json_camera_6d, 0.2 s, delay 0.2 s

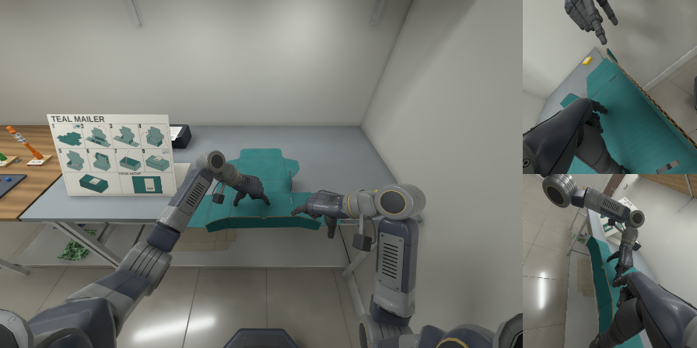R 143 140 554, -8 65 76, -83 -47 30, 71, tips 15 -11 123, 16 106 123, 6 44 75, -10 40 67, -21 39 60. L -32 108 717, 1 64 77, -100 3 -1, 73, tips 16 14 121, 15 -104 124, 6 -44 74, -10 -40 66, -22 -39 60. Base. Camera 1396, 0 -71 -71
{"right": {"position": [0.143, 0.140, 0.554], "rotation": [-0.551, 0.605, -0.575, -0.830, -0.467, 0.305], "gripper": 0.071, "thumb": [0.015, -0.011, 0.123], "index": [0.016, 0.106, 0.123], "middle": [0.006, 0.044, 0.075], "ring": [-0.010, 0.040, 0.067], "little": [-0.021, 0.039, 0.060]}, "left": {"position": [-0.032, 0.108, 0.717], "rotation": [0.027, 0.766, -0.642, -1.000, 0.025, -0.011], "gripper": 0.073, "thumb": [0.016, 0.014, 0.121], "index": [0.015, -0.104, 0.124], "middle": [0.006, -0.044, 0.074], "ring": [-0.010, -0.040, 0.066], "little": [-0.022, -0.039, 0.060]}, "base": [0.000, 0.000, 0.000]}

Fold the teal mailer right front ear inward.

{"right": {"position": [0.195, 0.163, 0.558], "rotation": [-0.422, 0.644, -0.638, -0.906, -0.262, 0.334], "gripper": 0.072, "thumb": [0.015, -0.012, 0.123], "index": [0.016, 0.106, 0.123], "middle": [0.006, 0.044, 0.075], "ring": [-0.010, 0.040, 0.067], "little": [-0.021, 0.039, 0.060]}, "left": {"position": [-0.033, 0.121, 0.727], "rotation": [0.028, 0.756, -0.654, -1.000, 0.021, -0.019], "gripper": 0.058, "thumb": [0.018, 0.009, 0.123], "index": [0.017, -0.091, 0.127], "middle": [0.007, -0.044, 0.075], "ring": [-0.010, -0.040, 0.067], "little": [-0.021, -0.038, 0.060]}, "base": [0.000, 0.000, 0.000]}
